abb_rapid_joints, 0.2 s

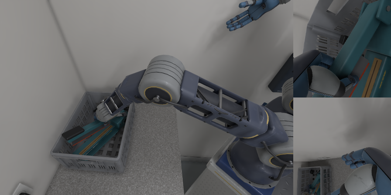R joints -15 -32 -14 125 17 45 92, 515 -78 599, 51 81 -29, 38 -52 -77, 81, tips 13 -10 103, 18 89 104, 3 90 105, -11 90 102. L joints 36 61 11 83 -120 -3 76, 787 431 115, -1 25 -97, -99 10 4, 7, tips 25 -29 102, 17 -51 104, 3 -46 102, -10 -44 100. Torso joints 759. Camera 287 536 753, 54 -46 -70, -65 -76 -1
T_ROB_R: MoveAbsJ [-15.0,-32.4,-14.2,125.4,16.8,45.4,92.4], vmax, fine, tool0;
T_ROB_R: g_MoveTo 80.6;
T_ROB_R: Set_thumb [12.5,-10.3,103.3];
T_ROB_R: Set_index [17.7,89.0,104.3];
T_ROB_R: Set_middle [3.3,89.6,105.3];
T_ROB_R: Set_ring [-10.5,89.9,102.2];
T_ROB_L: MoveAbsJ [36.2,60.7,11.0,82.6,-120.1,-3.1,76.1], vmax, fine, tool0;
T_ROB_L: g_MoveTo 6.9;
T_ROB_L: Set_thumb [24.9,-29.0,102.2];
T_ROB_L: Set_index [16.8,-50.8,104.5];
T_ROB_L: Set_middle [2.5,-46.3,102.4];
T_ROB_L: Set_ring [-9.5,-43.6,99.8];
Set_torso [759.1];

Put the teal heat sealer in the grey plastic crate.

T_ROB_R: MoveAbsJ [-15.0,-32.3,-14.2,125.3,16.8,45.4,92.4], vmax, fine, tool0;
T_ROB_L: MoveAbsJ [37.3,61.7,12.5,82.5,-120.3,-2.1,74.9], vmax, fine, tool0;
T_ROB_L: g_MoveTo 0.0;
T_ROB_L: Set_thumb [22.9,-66.0,79.2];
T_ROB_L: Set_index [16.8,-25.8,92.5];
T_ROB_L: Set_middle [3.5,-38.3,98.4];
T_ROB_L: Set_ring [-9.5,-41.6,98.8];
